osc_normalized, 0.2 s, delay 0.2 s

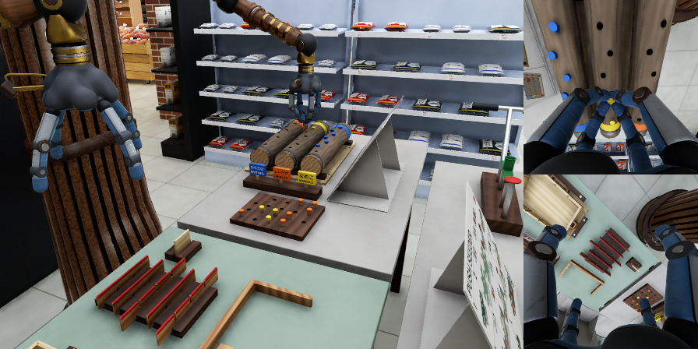R 474 -421 339, 0 0 -100, 0 100 0, 195, tips 0 -110 179, 109 0 179, 0 109 179, -109 0 179. L 486 562 160, 0 -1 -100, -68 -73 1, 10, tips 0 15 179, 15 0 179, 0 -15 179, -15 0 179. Base. Camera 1100 -882 621, -45 79 -41, 87 48 -2

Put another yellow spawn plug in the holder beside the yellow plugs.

[0.000, 0.000, 0.000, 0.000, 0.000, 0.000, -1.00, 0.000, 0.000, 0.000, 0.000, 0.000, 0.000, 0.000, 0.000, 0.000, 0.000, 0.000, 0.000, 0.000, 0.012, -0.039, 0.000, 0.000, 0.000, 1.00, 0.000, 0.000, 0.000, 0.000, 0.000, 0.000, 0.000, 0.000, 0.000, 0.000, 0.000, 0.000, 0.000, 0.000, 0.000]
